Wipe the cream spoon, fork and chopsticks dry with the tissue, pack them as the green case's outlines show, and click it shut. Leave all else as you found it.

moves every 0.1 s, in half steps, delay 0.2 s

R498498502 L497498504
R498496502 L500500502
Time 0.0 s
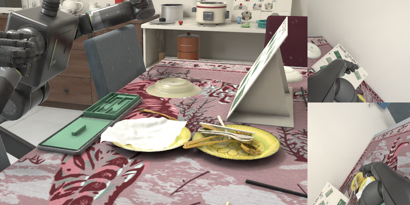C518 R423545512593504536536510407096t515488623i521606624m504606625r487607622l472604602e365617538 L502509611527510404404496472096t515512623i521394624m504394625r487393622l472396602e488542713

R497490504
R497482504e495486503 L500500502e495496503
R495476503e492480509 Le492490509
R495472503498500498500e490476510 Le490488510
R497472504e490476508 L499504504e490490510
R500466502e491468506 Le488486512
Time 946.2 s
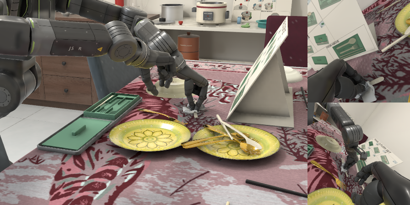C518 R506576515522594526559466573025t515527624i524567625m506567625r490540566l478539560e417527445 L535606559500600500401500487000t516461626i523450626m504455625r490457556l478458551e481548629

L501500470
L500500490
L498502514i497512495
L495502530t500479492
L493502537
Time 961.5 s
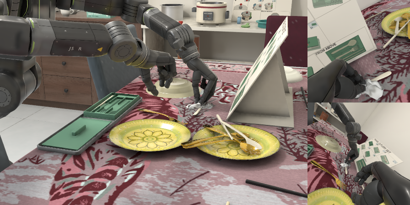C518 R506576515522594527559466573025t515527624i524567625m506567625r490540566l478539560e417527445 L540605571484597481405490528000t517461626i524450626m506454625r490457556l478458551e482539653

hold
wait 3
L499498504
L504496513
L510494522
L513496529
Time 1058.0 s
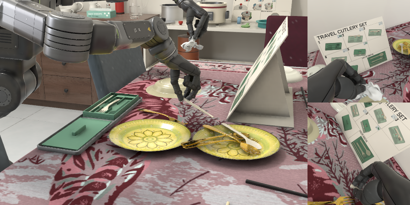C518 R523592541500600500593500537001t515537624i524553625m506555625r490543556l478542550e457533466 L538560616486590460406500533000t517461625i524450626m506455625r490457556l478458551e462525695

R475498516500462500500
R477500516500462500500
R477500516502464500500
R479500517502464502500
R481500517500462500500
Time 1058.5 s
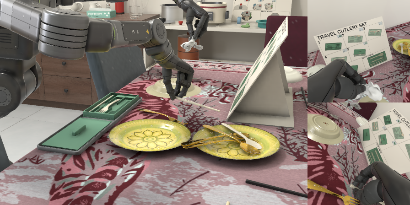C518 R517592546500600500575500566001t515538624i523553625m506555625r490543556l478542550e455532465 L538560616486590460406500533000t517461625i524450626m506455625r490457556l478458551e462524695

R485502516500462500500
R488502512500462500500
R490502512500462500500
R490502512500462500500e512502512
R492502513500462500500e516500515
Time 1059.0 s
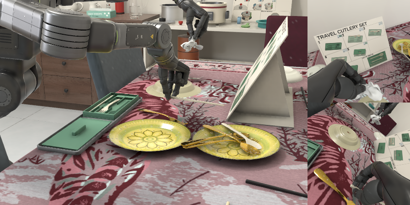C518 R513593549500600499549501587001t515538624i523553625m506555625r490543556l478542550e457533466 L538560616486590460406500533000t517461625i524450626m506455625r490457556l478458551e462524695

R494502511500462500500
R496504511500462500500
R496504509500462500500
R498504510502464502500
R501506508501464504500
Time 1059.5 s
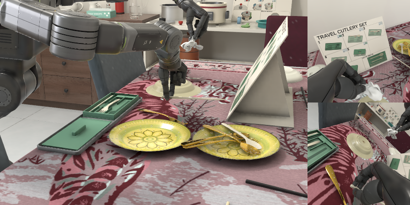C518 R512594553500600499516501599001t515538624i523553625m506555625r490543556l478542550e461535471 L538560616486590460406500533000t517461625i524450626m506455625r490457556l478458551e462525695

R503504509500464502500
R504504509500462502500
R504506509502462502500
R506508509501462504500
R508508510499464504500
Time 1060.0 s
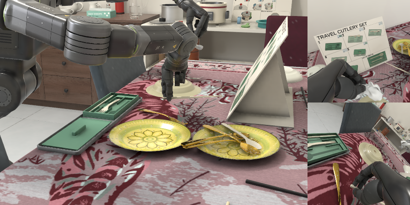C518 R513596555497600500482500598001t515538624i523553625m506555625r490543556l478542550e467539479 L538560616486590460406500533000t517461625i524450626m506455625r490457556l478458551e462524695

R510508510500464502500e531500552
R510508510500464502500
R510508510500462502500
R508508510502462502500
R509508508502466502500
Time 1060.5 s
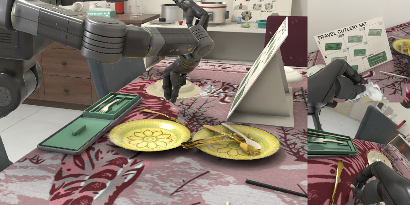C518 R516599558494600499451498587001t515538624i523553625m506555625r490543556l478542550e474540493 L538560616486590460406500533000t517461625i524450626m506455625r490457556l478458551e462524695

R505504505500478502500
hold
hold
hold
hold
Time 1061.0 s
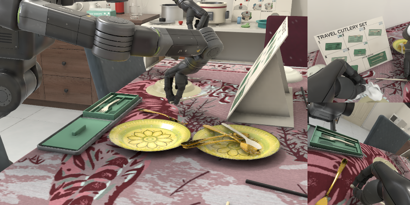C518 R517600559493600498437497577001t515538624i523553625m506555625r490543556l478542550e477541501 L538560616486590460406500533000t517461625i524450626m506455625r490457556l478458551e462524695

R498510498502500498500
R496522497503502496500
R495526495503502496500
R496522497
R498516498502500498500
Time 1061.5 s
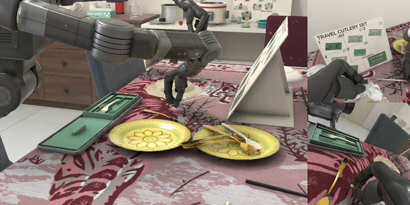C518 R517604559495600499437497578001t515538624i523553625m506555625r490543556l478542550e476543500 L538560616486590460406500533000t517461625i524450626m506455625r490457556l478458551e462524695

R498510500
R498506498
hold
hold
hold
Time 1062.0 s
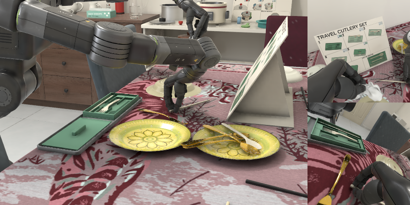C518 R517607559495600500437497578001t515538624i523553625m506555625r490543556l478542550e476545500 L538560616486590460406500533000t517461625i524450626m506455625r490457556l478458551e462524695

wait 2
Rt501508497i499495498m500496498
Rt501500500i500499500m500499500
Rt500499500i500501500m500501500
Rt500499500i500502500m500502500
Rt500499500i500503500m500503500
Rt500498500i500503500m500503500
Rt500494500i500508500m500506500r500499504l500498503
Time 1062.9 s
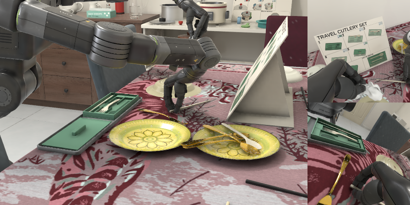C518 R517607559495600500437497578006t515535624i524555625m506556625r490543556l478542550e476545500 L538560616486590460406500533000t517461625i524450626m506455625r490457556l478458551e462524695

Rt500496500l500499503
Rm500504500r500498507l501498506
Rl501499503
Rr500500503l500500502
Rr500500502l500500502
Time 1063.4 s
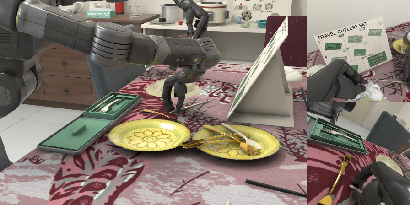C518 R517607559495600500437497578017t515531624i524563625m506563625r490541562l478540555e476545500 L538560616486590460406500533000t517461625i524450626m506455625r490457556l478458551e462524695

Rr500500502
hold
Rr500500502l500500502
R496496499
R496484499
R498472498l501499501
R497466493500504500500e500478486
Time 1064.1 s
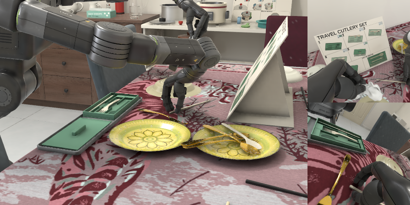C518 R517606559495600500437497578018t515530624i524563625m506563625r490541566l478540559e475544499 L538560616486590460406500533000t517461625i524450626m506455625r490457556l478458551e462524695

R496464487502508500500
R494458477504520499500
R492454466506530499500
R489454461508536499500
R489462461508536499500
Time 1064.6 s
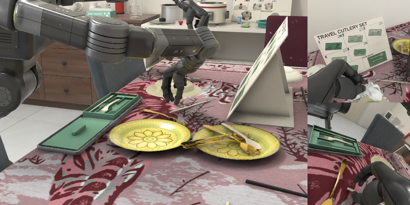C518 R516596554496600503448495585018t515530624i524563625m506563625r490541566l479539560e472540489 L538560616486590459406500533000t517461625i524450626m506455625r490457556l478458551e462525695

R489468461508536499500
R489470459508536499500
R488474455510536500500e448488436
R484476452510536500500
R484480454511536498500
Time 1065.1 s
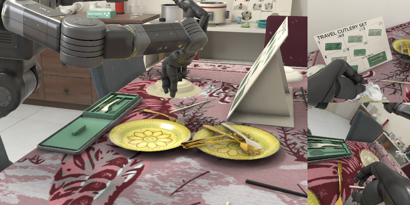C518 R514588544499599511479489597018t515530624i524563625m506563625r490541566l479539560e460537471 L538560616486590460406500533000t517461625i524450626m506455625r490457556l478458551e462524695

R485482457511536498500
R487484459510536500500
R487482459510536500500
R485484459509536497500
R485482459509536497500
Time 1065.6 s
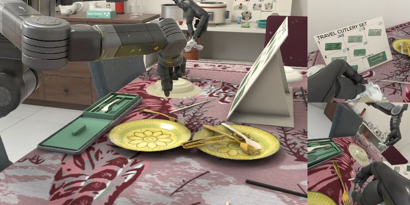C518 R511583533506598520511480597018t515530624i524563625m506563625r490541566l479539560e444535457 L538560616486590460406500533000t517461625i524450626m506455625r490457556l478458551e462524695

R485482461511534498500
R487482459511536498500
R487482459508536499500
R485484461508536499500
R485484461511536498500
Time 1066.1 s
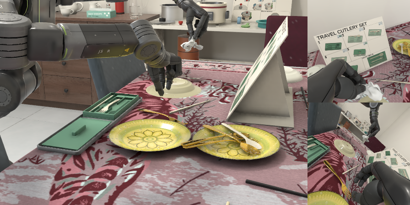C518 R508579522515596524542472586018t515530624i524563625m506563625r490541566l479539560e427532448 L538560616486590460406500533000t517461625i524450626m506455625r490457556l478458551e462524695

R486484463509532497500
R492490476504520499500
R497496493502508500500
hold
hold
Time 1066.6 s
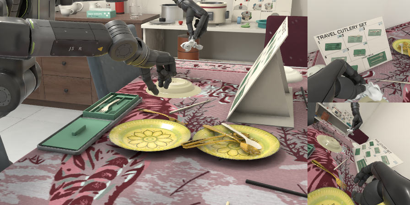C518 R506576515521594526559466573018t515530624i524563625m506563625r490541566l479539560e417528445 L538560616486590460406500533000t517461625i524450626m506455625r490457556l478458551e462524694

hold
hold
hold
R498496502
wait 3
L484516463507510495500
L471532424514520490500
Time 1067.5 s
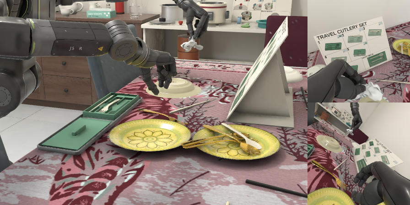C518 R506576515521594526559466573018t515530624i524563625m506563625r490541566l479539560e417528445 L538560616486590460406500533000t517461625i524450626m506455625r490457556l478458551e462524694

L464542404518524489500e538502458
R498498500 L464540404518524489500e539500454
L464538406517524487500e540502446
L464538408517524487500e539504442
L464542408516524489500e540506434
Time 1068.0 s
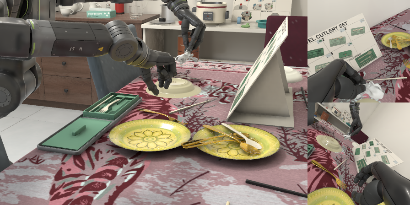C518 R506576515521594526559466573018t515530624i524563625m506563625r490541566l479539560e417529445 L531569596488596474413502549000t517461625i524450626m506455624r490457556l478458551e471525684

L464542408516524489500e539508430
L464540406516524489500e536508423
L465540410517524487500e533510420
L469540423514522488500e526510425
L474542441514520490500
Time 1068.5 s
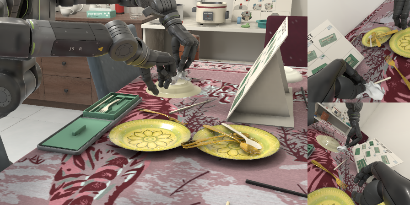C518 R506576515521594526559466573018t515530624i524563625m506563625r490541566l479539560e416528445 L522580572494599491426502568000t517461625i524450626m506455624r490457556l478458551e480527665

L483546460
L490554476
L494558489
L496556497
L498546502
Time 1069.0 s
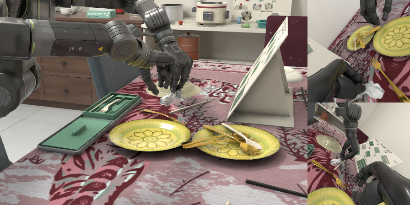C518 R506576515521594526559466573018t515530624i524563625m506563625r490541566l479539560e417528445 L518593560499600500434500575000t517461625i524450626m506455624r490457556l478458551e483534654

L500536502
L498528502
L499520504
L506512509500500498500e500500500
L516504515
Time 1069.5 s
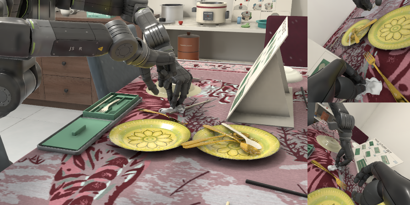C518 R506576515521594526559466573018t515530624i524563625m506563625r490541566l479539560e417528445 L518604559499600500434500575000t517461625i524450626m506455624r490457556l478458551e482540653

L519500520
L520500522
L522500524t499486495i498507497m500503498
L524500525t499484495i497508497
L522500522t499483494i497509497m500504498
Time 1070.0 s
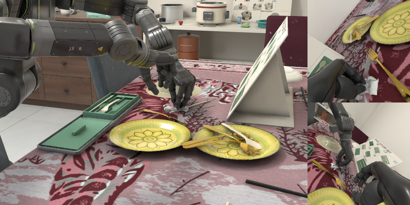C518 R506576515521594526559466573018t515530624i524563625m506563625r490541566l479539560e417528445 L522606563500600500434500575000t517461625i524450626m506455624r490457556l478458551e482539655

L520500522t499481493i497510496m499505497
L520500522t499479492m499506496
L520500522i495511496m499507496
L522500524
L522500524t500480492
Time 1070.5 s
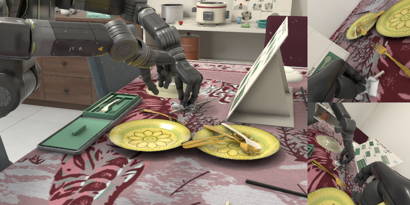C518 R506576515521594526559466573018t515530624i524563625m506563625r490541566l479539560e417528445 L528606568500600500434500575000t517460625i527450626m505455624r490457556l478458551e481538657

L522500522m502505497
L521502520i497512495
L520502522t501481493i498511496
L520500522t499479492i497512495
L522500522
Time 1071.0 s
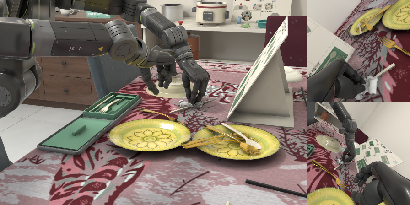C518 R506576515521594526559466573018t515530624i524563625m506563625r490541566l479539560e417528445 L534606574500600500434500575000t518460625i524449626m507455624r490457556l478458551e481538659

L522502522e502496500
L522502524
L520500524
L520502524
L520502522
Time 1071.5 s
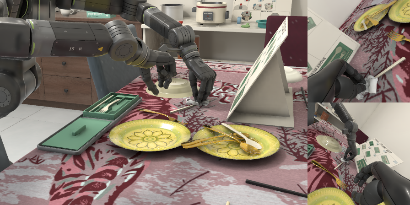C518 R506576515521594526559466573018t515530624i524563625m506563625r490541566l479539560e417529445 L540606579500600500434500575000t519460625i525449626m507454625r490457556l478458551e481538660

L520502522
L519502520
L508500512
L496500501
L484500489
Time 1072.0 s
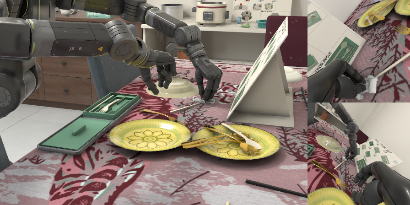C518 R506576515521594526559466573018t515530624i524563625m506563625r490541566l479539560e417529445 L546606584500600500434500575000t519460625i525449626m507454625r490457556l478458551e481539660

L477500482
L473500479
L473500479
L473500481
L473500481
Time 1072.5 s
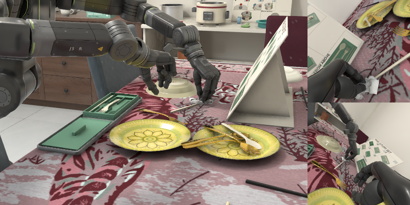C518 R506576515521594526559466573018t515530624i524563625m506563625r490541566l479539560e417529445 L542606581500600500434500575000t518460625i525449626m507454625r490457556l478458551e481538660

L482500489
L491500494
hold
hold
hold
